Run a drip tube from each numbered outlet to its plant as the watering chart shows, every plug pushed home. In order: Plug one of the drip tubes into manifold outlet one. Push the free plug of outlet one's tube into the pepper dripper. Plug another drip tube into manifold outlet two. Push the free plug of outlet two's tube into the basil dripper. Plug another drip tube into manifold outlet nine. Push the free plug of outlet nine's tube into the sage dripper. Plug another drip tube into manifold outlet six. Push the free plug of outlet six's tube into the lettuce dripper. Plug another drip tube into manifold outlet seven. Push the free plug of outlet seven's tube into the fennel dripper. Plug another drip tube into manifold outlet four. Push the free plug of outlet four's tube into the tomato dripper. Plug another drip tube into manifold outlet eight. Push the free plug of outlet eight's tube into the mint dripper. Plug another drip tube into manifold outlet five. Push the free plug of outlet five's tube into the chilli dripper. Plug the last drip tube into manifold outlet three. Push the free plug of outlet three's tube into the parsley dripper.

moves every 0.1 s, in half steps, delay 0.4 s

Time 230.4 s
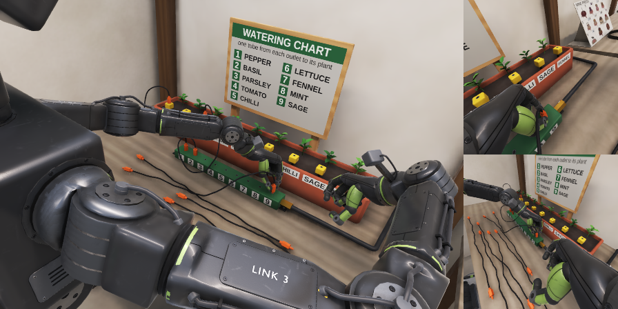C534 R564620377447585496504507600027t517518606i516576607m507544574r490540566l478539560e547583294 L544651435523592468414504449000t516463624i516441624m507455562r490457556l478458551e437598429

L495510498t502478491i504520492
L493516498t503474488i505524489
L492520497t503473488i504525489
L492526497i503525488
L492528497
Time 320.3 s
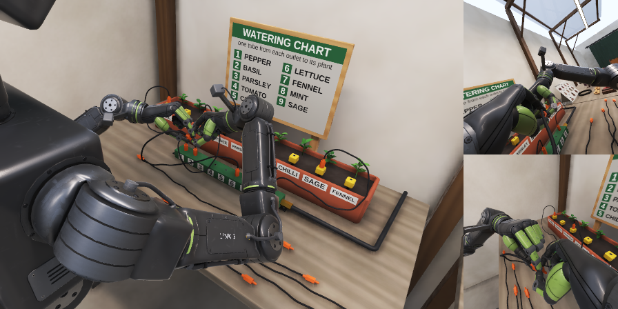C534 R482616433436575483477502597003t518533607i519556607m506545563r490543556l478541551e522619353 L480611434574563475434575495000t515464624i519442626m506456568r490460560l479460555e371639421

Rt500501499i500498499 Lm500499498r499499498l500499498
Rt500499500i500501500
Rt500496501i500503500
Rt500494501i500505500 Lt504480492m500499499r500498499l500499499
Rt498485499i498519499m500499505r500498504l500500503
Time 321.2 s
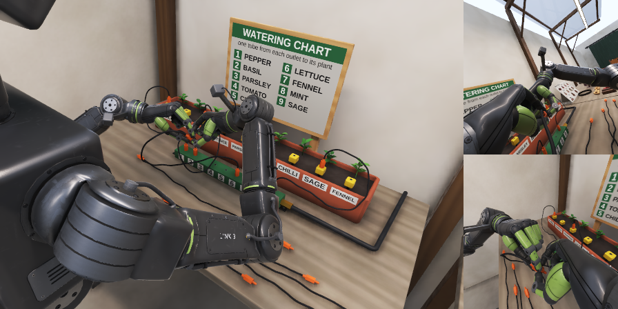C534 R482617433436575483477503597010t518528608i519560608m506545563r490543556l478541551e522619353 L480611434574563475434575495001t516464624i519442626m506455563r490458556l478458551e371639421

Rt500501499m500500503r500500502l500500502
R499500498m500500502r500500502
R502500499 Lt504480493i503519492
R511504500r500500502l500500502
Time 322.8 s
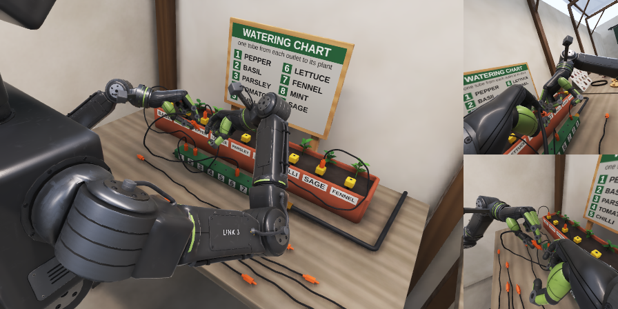C534 R493615435437576484478502598027t516518607i516576607m506544574r490541566l479539560e526615352 L482607453566573480426559468001t519465624i516443625m506455563r490457555l478458550e377630433

R542486471507514484500 L537498561483474522500
R542486471505512485500 L540500559483474522500
R538486472505510485500 L540500559485474523500
R530490478504508488500 L541500561485474523500
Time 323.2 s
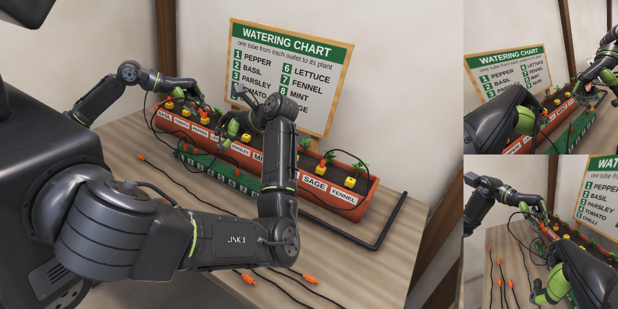C534 R502613429444583493487500599027t516518607i516576607m506544574r490541566l479539560e531615345 L486606468556581481425540447001t518465624i516443625m506455563r490457555l478458550e387621441

R519492484503506492500 L541502561483474524500
R510494492502504495500 L538504558485476521500
L534508553486478520500
L524520540491482514500
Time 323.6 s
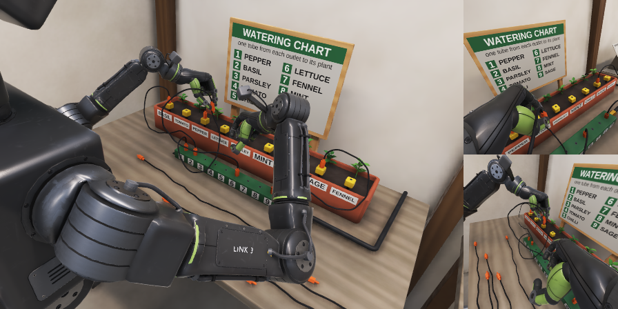C534 R511611424453589501496497600027t516518607i516576607m506544574r490541566l479539560e535613338 L494606482546587479432519429001t517465624i516443625m506455563r490457555l478458550e401609445

L516530524495488508500
L506542510498494505500
L501548502
L497552499
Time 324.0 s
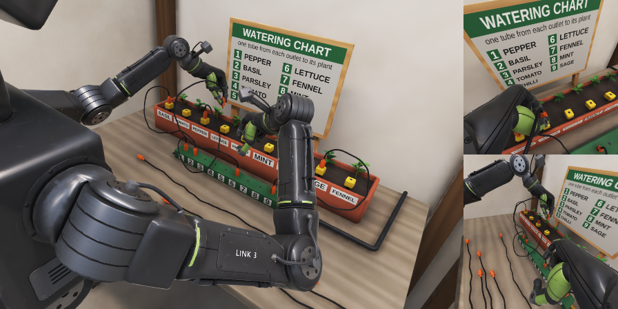C534 R514610423456590503498495600027t516518607i516576607m506544574r490541566l479539560e535613336 L502608494536590475444499417001t517465624i516443625m506455563r490457555l478458550e415596446

L497548499
L497536499
L499524496
L499510496
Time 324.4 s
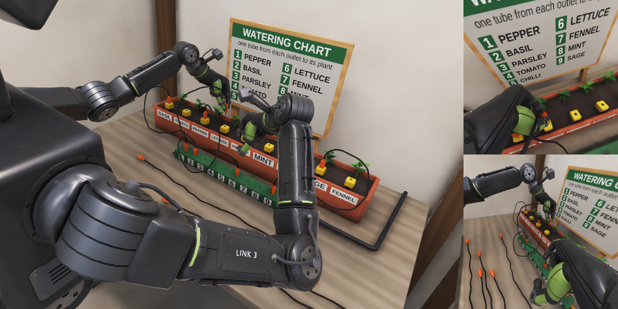C534 R513610422456590503498496600027t516518607i516576607m506544574r490541566l479539560e535613336 L504619497533591474447496415001t517465624i516443625m506455563r490457555l478458550e417598444

hold
L497496499
hold
hold
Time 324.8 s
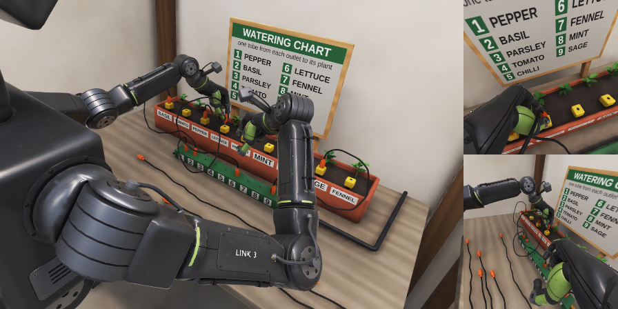C534 R513610423456590503498496600027t516518607i516576607m506544574r490541566l479539560e535613336 L504626497534591475447496415001t517465624i516443625m506455563r490457555l478458550e416601443

hold
hold
R496498500 L496496500
hold
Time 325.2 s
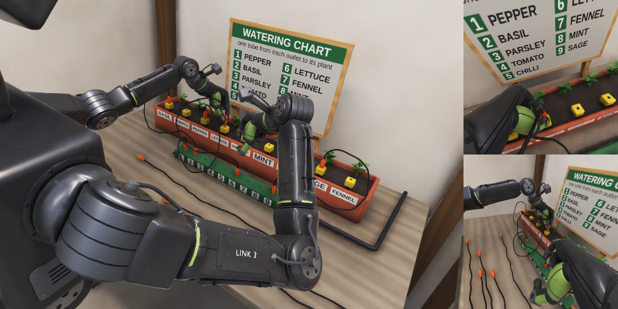C534 R513610423456590503498496600027t516518607i516576607m506544574r490541566l479539560e535613336 L504626497534591475447496415001t517465624i516443625m506455563r490457555l478458550e416601443

hold
L497498497
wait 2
L497500499506500498500
L497502499509500496500
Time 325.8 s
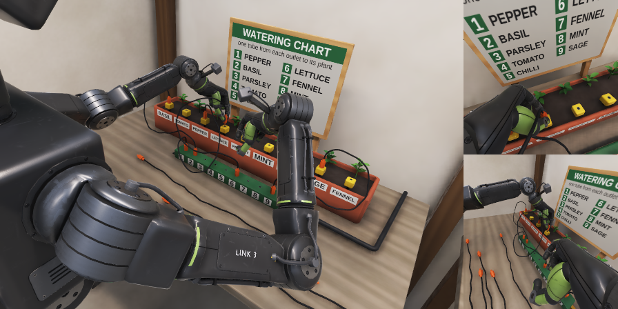C534 R513611423456590503498496600027t516518607i516576607m506544574r490541566l479539560e535613336 L504626497534591475447496415001t517465624i516443625m506455563r490457555l478458550e416601443

L497506497509500495500
L499508496507500495500
L499510496
L499510498502500499500
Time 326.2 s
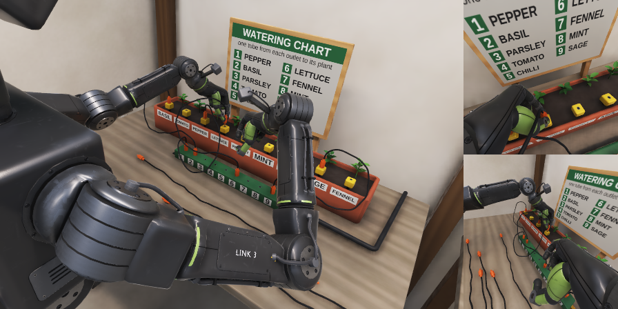C534 R513611423456590503498496600027t516518607i516576607m506544574r490541566l479539560e535613336 L504626497534591477447499415001t517465624i516443625m506455563r490457555l478458550e414603443

L497510499
hold
L497508499
hold
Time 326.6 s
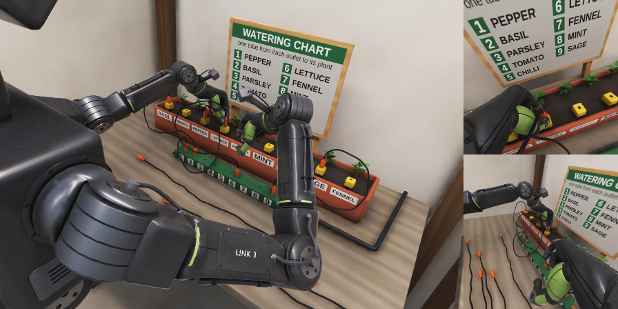C534 R513610423456590503498496600027t516518607i516576607m506544574r490541566l479539560e535613336 L504628497537591481447504415001t517465624i516443625m506455563r490457555l478458550e413606442

hold
L497512497t500476490i504523490
L495518498t501472488i505527487
L495524498t501471487i505528486
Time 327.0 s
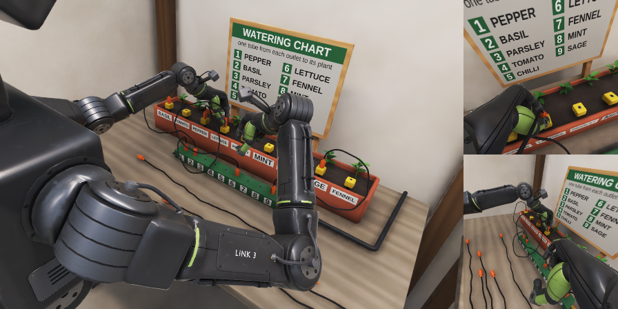C534 R513610423456590503498496600027t516518607i516576607m506544574r490541566l479539560e535613336 L504629497537591481447504415001t518465624i516443625m506455563r490457555l478458550e413606442

L494530496
L494532496
L492532497
L495520498
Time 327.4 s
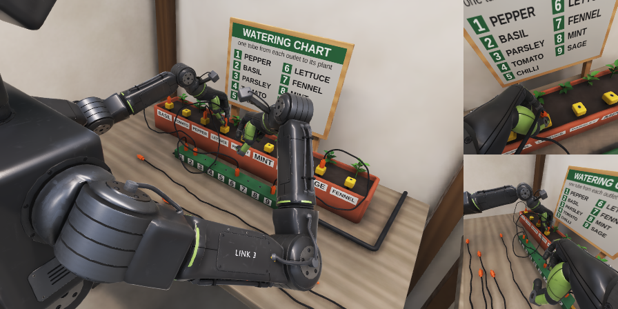C534 R513610423456590503498496600027t516518607i516576607m506544574r490541566l479539560e535613336 L504629497538591481447505415001t518464624i517443625m506455563r490457555l478458550e413607442

L497512497
L497506499
L497500499
L497500499
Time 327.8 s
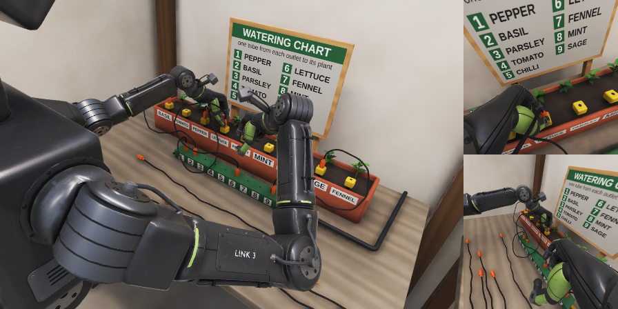C534 R513610423456590503498496600027t516518607i516576607m506544574r490541566l479539560e535613337 L504631497538591482447505415000t518464624i517442625m506455563r490457555l478458550e412608442

hold
hold
L497498499t501474489i505526488
L497494499t500475490i504525489
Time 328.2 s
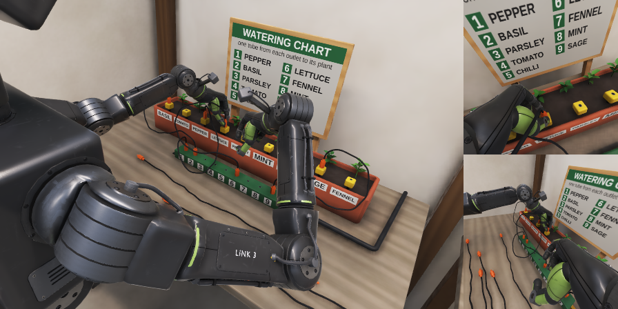C534 R513611423456590503498496600027t516518607i516576607m506544574r490541566l479539560e535613337 L504630497537591481447504415000t518464624i516443625m506455563r490457555l478458550e413607442

L497494499t500477491i504524490
L497494499i504523490
Lt500477491
Lt500478491
Li502522490
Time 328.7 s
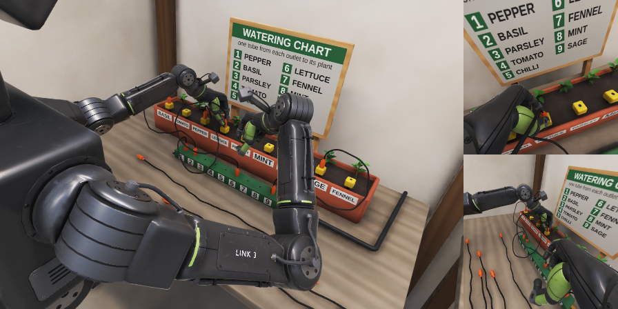C534 R513611423456590503498496600027t516518607i516576607m506544574r490541566l479539560e535613336 L504630497537591481447503415001t517464624i516442626m506455563r490457555l478458550e413607442

Lt501478492
R500498496 Lt501479492i502521491
R512500482498508494500 Lt500487495i501513494m500500502r500501502l500501501
R527502466496516489500 L497496497t499502499i500497499m500502507r500502506l501501503
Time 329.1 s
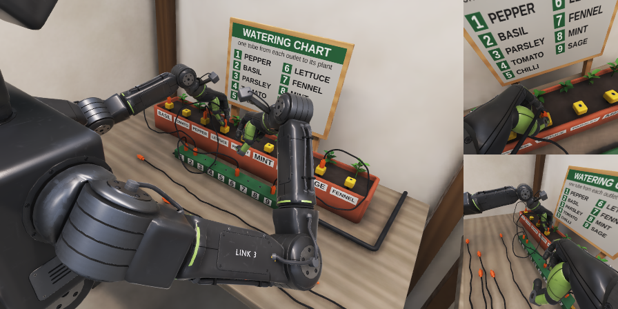C534 R513610423456590503498496600027t516518607i516576607m506544574r490541566l479539560e535613336 L504630497536591481447503415001t517464624i518443626m506455563r490457555l478458550e413607442

R542506447492522486500 L497494497t499513500i499486500m500501507r500502509l501502508
R553510437491528482500 L495492498t499515500i499485500m500501509r500502507l501502505
R557514433492530480500e513496435 L494482500t500514500i499486500r500501505l500501503
R556518435490530480500 L490470502t500506500i500495500m500501504r500500502l500500502
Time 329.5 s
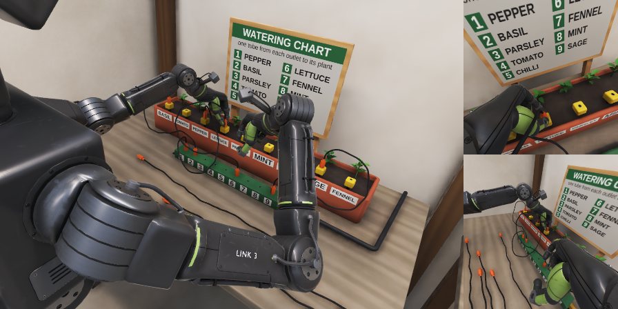C534 R516611420459591504502497600027t516518607i516576607m506544574r490541566l479539560e537613332 L504630497537591481447503415001t516465624i516442625m506455564r490457556l478459551e413607442

R553530438490530480500 L487450505t500501500m500500502r500500502l500500502
R550542442490532480500 L486434508501500502500
R547550443490532480500 L479422512505500507500l500500501
R545552446489530478500 L474418515510500513500
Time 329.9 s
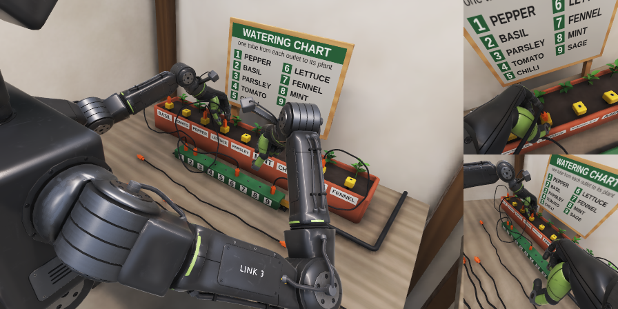C534 R528614407473596505523501597027t516518607i516576607m506544574r490541566l479539560e540612317 L503627497537591481447504415023t515479624i515427625m506456573r490460565l479461557e412606443

R541556452490526480500 L466418518512500519500
R535562458493524483500 L461420522513500523500
R523570470496516489500 L461428522513500523500
R511576483497508493500 L466438518512502521500
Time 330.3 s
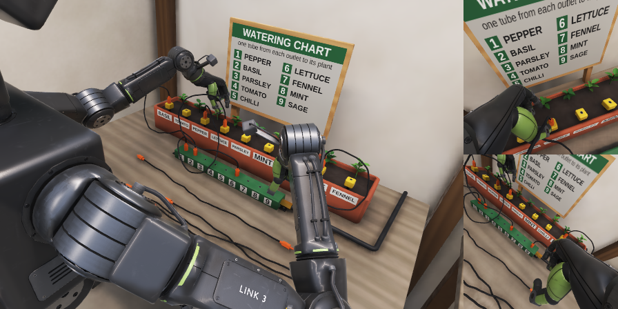C534 R540624394488599503546503589027t516518607i516576607m506544574r490541566l479539560e540611302 L500613499534593483447504415023t515479624i515427625m506456575r490460566l478461559e413597446

R504582494499504496500 L475456514510500513500
R499580498 L486474508505500509500
R496566500 L493488503
R496548500
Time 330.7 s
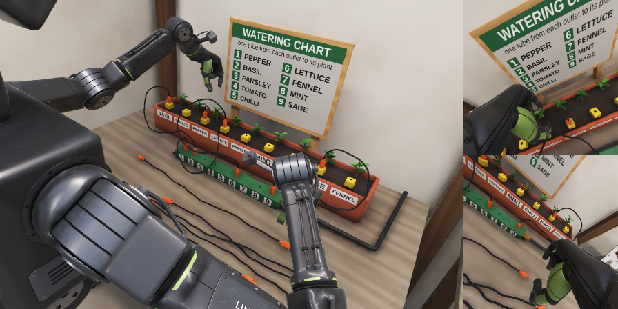C534 R548639386499600499558501581027t516518607i516576607m506544574r490541566l479539560e536613292 L492597504518598492447503416023t515479624i515427625m506456575r490460566l478461559e414584449

R497526499
R498508501
R498500501
R497498499
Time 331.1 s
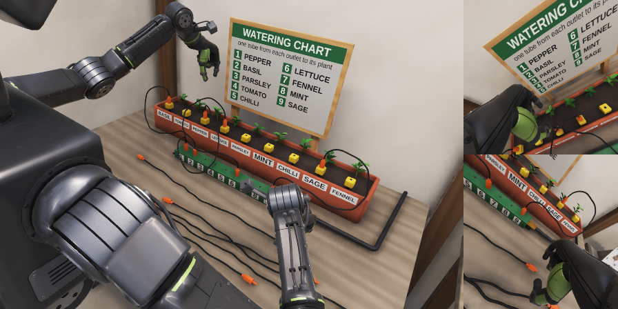C534 R548655385500600499559501580027t516518607i516576607m506544574r490541566l479539560e532618290 L489592506512599496446503416023t515479624i515427625m506456575r490460566l478461559e415581449

hold
hold
hold
R503508503t501505500i501495500
